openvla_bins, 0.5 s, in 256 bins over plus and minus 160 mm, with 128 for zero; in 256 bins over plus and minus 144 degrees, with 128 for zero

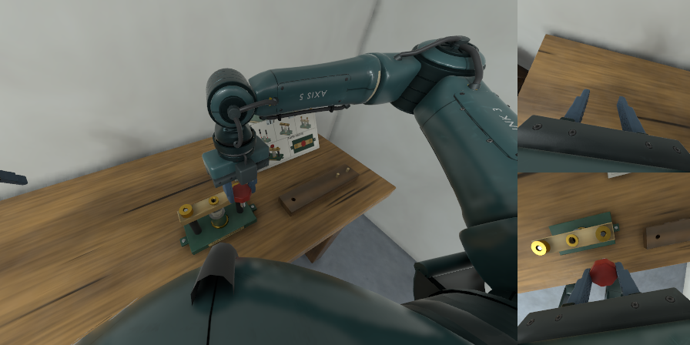R -39 43 386, 0 68 73, 86 -38 36, 42. L -566 28 378, -29 20 94, 86 -37 34, 50. Base. Head -11 46. Camera 498, 0 -69 -72

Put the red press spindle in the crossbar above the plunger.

75 104 125 128 104 103 74 128 128 128 128 128 128 117 128 128 128 128 128
